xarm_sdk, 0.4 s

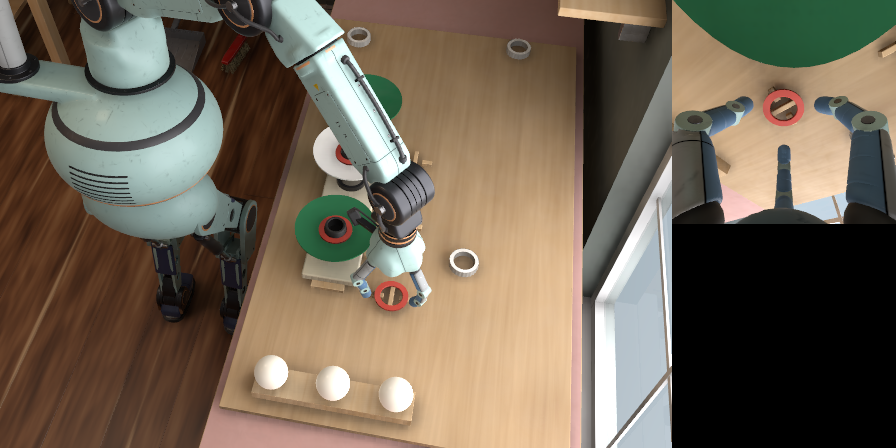R -313 -555 62, 0 0 -100, 51 -86 0, 78, tips 0 -47 146, 41 24 147, -41 23 147. Base. Camera -1001 -625 1187, 57 14 -81, 23 -97 -1
arm.set_servo_cartesian([-312.8, -555.2, 62.1, 179.8, 0.2, 30.6])
arm.set_gripper_position(466)
arm.move_thumb(0.0, -47.2, 146.2)
arm.move_index(40.5, 23.5, 146.5)
arm.move_middle(-40.5, 23.5, 146.6)
base.move(0.0, 0.0, 0.0)

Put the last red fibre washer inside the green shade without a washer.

arm.set_servo_cartesian([-312.7, -556.1, 48.1, 179.8, 0.3, 30.6])
arm.set_gripper_position(472)
arm.move_thumb(0.0, -46.6, 146.0)
arm.move_index(41.1, 24.0, 146.2)
arm.move_middle(-41.1, 23.9, 146.3)
